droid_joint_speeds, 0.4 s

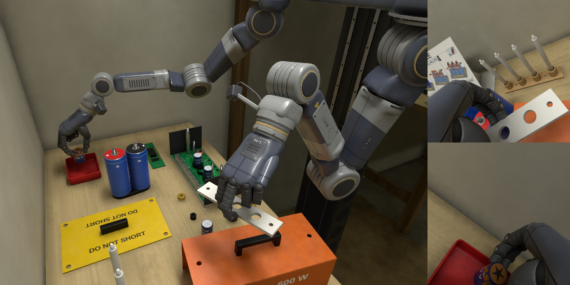R joints 47 48 -43 50 38 -53 -13, 628 -441 87, 1 0 -100, 100 -9 1, 23, tips 14 27 124, 23 66 125, 6 65 125, -10 43 56, -22 42 51. L joints -33 20 19 124 -26 -107 16, 430 161 242, 0 0 -100, -95 -31 0, 30, tips 15 -23 124, 24 -68 126, 7 -68 125, -10 -43 56, -22 -42 51. Torso joints 689. Base. Camera 685 471 611, -46 -72 -51, -85 53 3

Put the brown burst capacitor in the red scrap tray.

[-0.05, -0.07, 0.02, -0.18, 0.02, 0.21, -0.10, 0.92, 0.000, 0.000, 0.000, 0.000, 0.000, 0.000, 0.000, 0.000, 0.000, 0.000, 0.000, 0.000, 0.000, 0.000, 0.000, 0.00, 0.00, 0.00, 0.00, 0.00, 0.00, 0.00, 0.84, 0.000, 0.000, 0.000, 0.000, 0.000, 0.000, 0.000, 0.000, 0.000, 0.000, 0.000, 0.000, 0.000, 0.000, 0.000, 0.000, 0.000, 0.000, 0.000]
